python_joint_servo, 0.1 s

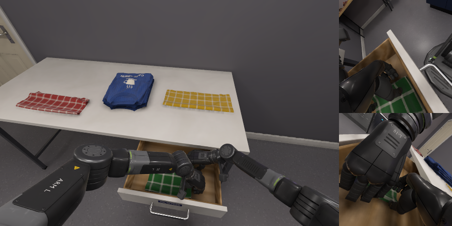R joints 29 33 -55 67 102 -43 -81, 432 -136 728, 6 21 -97, 27 94 22, 32, tips 15 24 124, 21 70 125, 4 71 125, -13 71 122, -28 73 109. L joints 57 -1 -108 66 -103 41 151, 328 -116 729, 4 22 -97, 17 96 23, 31, tips 15 -24 124, 21 -70 125, 4 -70 125, -13 -71 122, -28 -73 109. Torso joints 390. Base. Head -3 45. Camera 74 -6 1485, 71 -4 -70, -5 -100 0
right.servo_j([0.499, 0.578, -0.954, 1.168, 1.778, -0.748, -1.419])
right.gripper.move(0.032)
right.move_thumb(0.015, 0.024, 0.124)
right.move_index(0.021, 0.070, 0.125)
right.move_middle(0.004, 0.071, 0.125)
right.move_ring(-0.013, 0.071, 0.122)
right.move_little(-0.028, 0.073, 0.109)
left.servo_j([0.996, -0.022, -1.888, 1.145, -1.804, 0.719, 2.627])
left.gripper.move(0.031)
left.move_thumb(0.015, -0.024, 0.124)
left.move_index(0.021, -0.070, 0.125)
left.move_middle(0.004, -0.070, 0.125)
left.move_ring(-0.013, -0.071, 0.122)
left.move_little(-0.028, -0.073, 0.109)
torso.move(0.390)
base.move(0.000, 0.000, 0.000)
head.move(-0.051, 0.780)

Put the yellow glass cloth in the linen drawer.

right.servo_j([0.521, 0.607, -0.987, 1.227, 1.723, -0.738, -1.324])
right.gripper.move(0.034)
right.move_thumb(0.015, 0.022, 0.124)
right.move_index(0.021, 0.072, 0.125)
right.move_ring(-0.013, 0.072, 0.122)
right.move_little(-0.028, 0.074, 0.109)
left.servo_j([1.004, 0.012, -1.868, 1.191, -1.786, 0.708, 2.613])
left.gripper.move(0.033)
left.move_thumb(0.015, -0.023, 0.124)
left.move_index(0.021, -0.071, 0.125)
left.move_middle(0.004, -0.071, 0.125)
